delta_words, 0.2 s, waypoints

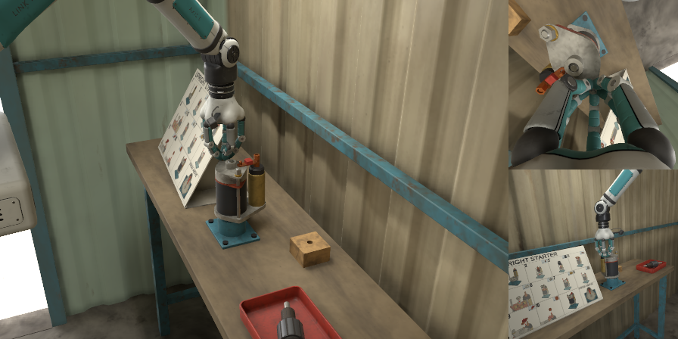R -76 556 1182, 0 100 0, -45 0 90, 7, tips 0 -12 145, 10 -4 145, 8 8 146, -5 11 146, -11 -5 146. Camera 757, 0 45 89, 100 0 0

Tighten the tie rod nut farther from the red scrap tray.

R up 1 cw 27 open 3t500518488i475511480m481479479r513475480l526510479
